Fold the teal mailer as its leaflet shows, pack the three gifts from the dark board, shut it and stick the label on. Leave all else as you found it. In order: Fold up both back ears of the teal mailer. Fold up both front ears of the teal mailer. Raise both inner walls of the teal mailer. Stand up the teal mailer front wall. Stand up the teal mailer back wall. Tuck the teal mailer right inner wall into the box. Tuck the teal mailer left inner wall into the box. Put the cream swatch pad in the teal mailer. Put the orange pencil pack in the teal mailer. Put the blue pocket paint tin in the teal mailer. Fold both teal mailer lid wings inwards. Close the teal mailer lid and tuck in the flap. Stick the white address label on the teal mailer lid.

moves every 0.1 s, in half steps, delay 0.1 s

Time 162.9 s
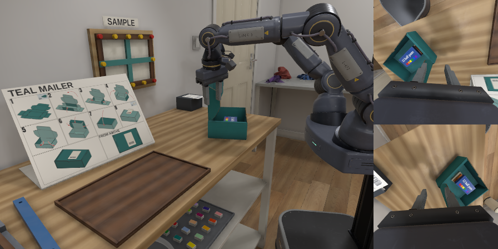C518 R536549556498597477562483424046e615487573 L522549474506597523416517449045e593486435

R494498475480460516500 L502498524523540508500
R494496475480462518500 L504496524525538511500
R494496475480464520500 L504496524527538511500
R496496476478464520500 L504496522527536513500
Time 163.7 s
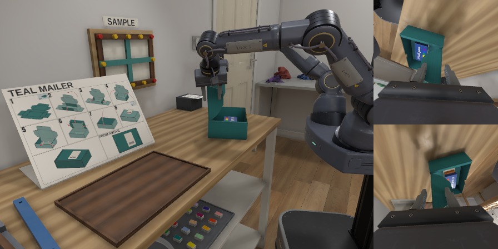C518 R533548547493584447596491473047e615493583 L522548484511584552401508507045e589492426

R496496455466486519500 L512498543540514504500
R499498448463496510500 L515500550538504498500
R502500464476500504500 L515498534524500496500
R501500486490502501500 L507498515
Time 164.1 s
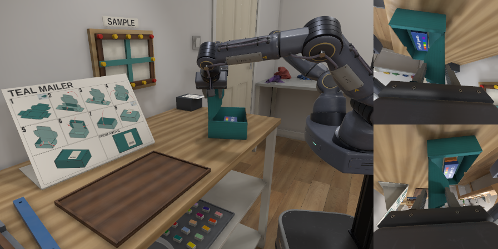C518 R532548538490568428599497484047e615498589 L524548493515568572402503517046e587496421

hold
hold
hold
R498498500500500500460 L500500500500500500484
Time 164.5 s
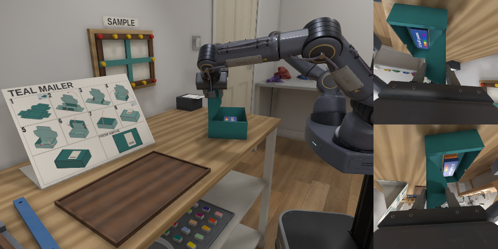C518 R532548537489567426599497483047e615499590 L524548494515567573402503517046e587497420

R492500499500500500460
R488500499500500500460 L500500498
R490500499 L500498498
R492498499500502500465 L498498498
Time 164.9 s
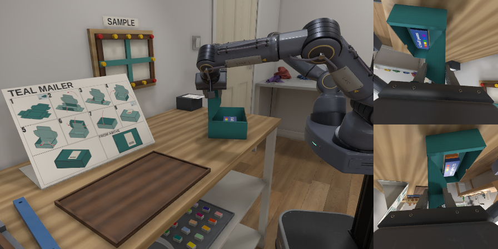C518 R530548537490567426599497484029e614500589 L524548494515567573402503517036e587497420

R492498499
L500500500
R498498500
R498498500500502502500
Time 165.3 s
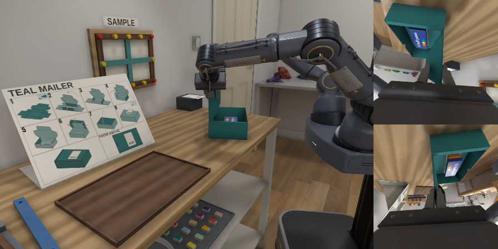C518 R528548537490567426599496484005e612501588 L523548494515567573402503517030e587498420

hold
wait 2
R510500497503502514500 L514502499503500514500
R522502496505502529500 L524506496505500527500
R531504495507504535500 L533506495507500533500
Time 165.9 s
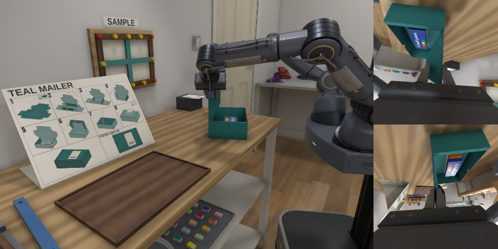C518 R529548537488567427599500484005e614500589 L524549494512567573402499517030e588496419

R528506497505504533500 L531508495505500533500
R526508497507502533500 L529508495505500533500
R526508497505502533500 L527510495505500533500
R526510497505502533500 L527512495505500533500
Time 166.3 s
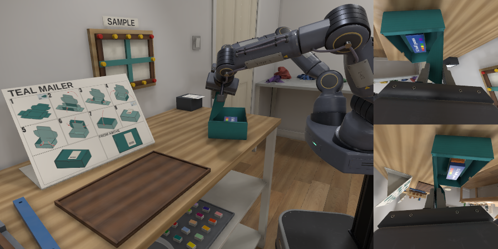C518 R535549536472565429596525485005e626493594 L530550493497565576405475517030e598490411

R524512496505502531500 L527512495505500531500
R524512498505502531500 L527514495505500531500
R524514498505502533500 L524516496505500531500
R522516498505502533500 L524518496507500533500
